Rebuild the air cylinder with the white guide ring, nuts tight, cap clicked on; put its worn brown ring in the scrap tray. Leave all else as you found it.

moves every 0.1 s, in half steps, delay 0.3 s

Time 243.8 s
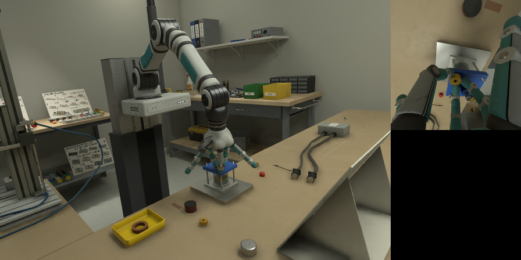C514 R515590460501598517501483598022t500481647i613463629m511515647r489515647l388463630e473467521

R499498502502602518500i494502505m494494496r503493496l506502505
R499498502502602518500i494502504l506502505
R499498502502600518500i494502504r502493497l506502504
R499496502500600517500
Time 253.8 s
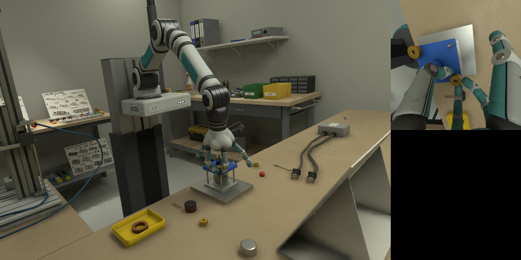C514 R515590460501599517471517406028t500477646i598468640m514516645r491520646l397467637e473468521

R499498502498398482500
R500498500500398483500r499500500
R498498499500400483500
R497498501498400482500
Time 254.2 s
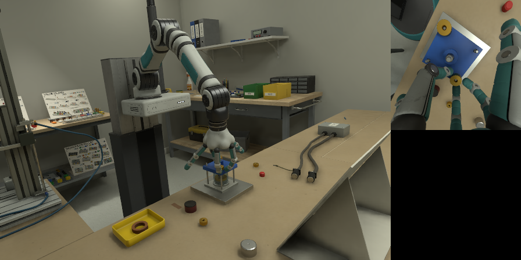C514 R515590460501599517546515412029t500477647i611464631m513518646r487519646l388464630e473468521

R497498503498398482500
R499498502498398482500l500500499
R499498502500398483500
R499498502500400483500l499500499
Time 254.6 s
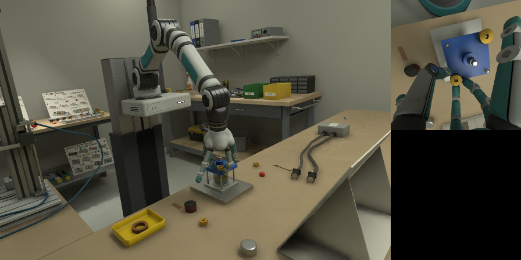C514 R515590460501599517595504469029t500477647i612464630m514518646r487519646l388463630e473468521

R497498501498400482500
R497498501498398482500l498499498
R497498501498398482500l496499496
R499498502498398482500t500504499m498498500r502498500l497499497
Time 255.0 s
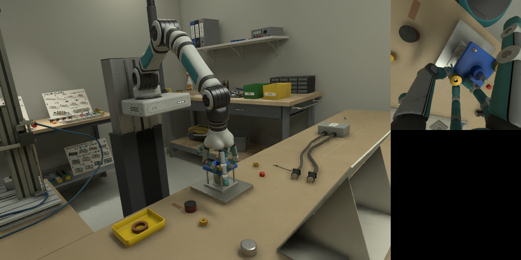C514 R515590460501598518590492544029t500477647i612464630m514518646r487519646l390464632e473468521

R499500502498400482500t500506500m498497501r502496501
R499498502499412485500r502496500l498499498
R497498501501450492500t500499500m497496500r503495500
R499498502501484496500m500499499r504495499
